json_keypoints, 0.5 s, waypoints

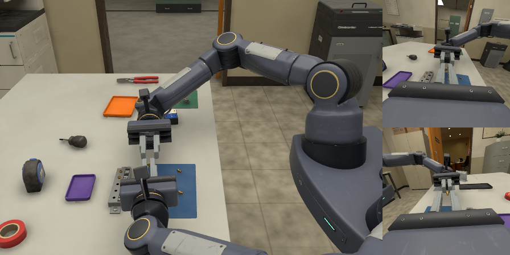R 540 -155 110, 9 100 1, 100 -9 -1, 19. L 547 -107 112, -8 -100 -4, -100 8 1, 7. Camera 571 506 585, -17 -83 -53, -98 19 0
{"right": {"points": [529.3, -274.1, 109.5, 520.5, -152.8, 110.4, 559.4, -156.3, 110.2]}, "left": {"points": [555.8, 12.4, 116.8, 533.5, -106.2, 112.6, 560.0, -108.2, 112.2]}}

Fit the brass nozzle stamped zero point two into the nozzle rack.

{"right": {"points": [507.2, -347.0, 109.9, 498.4, -225.7, 110.8, 537.3, -229.2, 110.6]}, "left": {"points": [570.3, 9.7, 132.4, 568.8, -103.9, 92.5, 588.8, -102.1, 91.5]}}
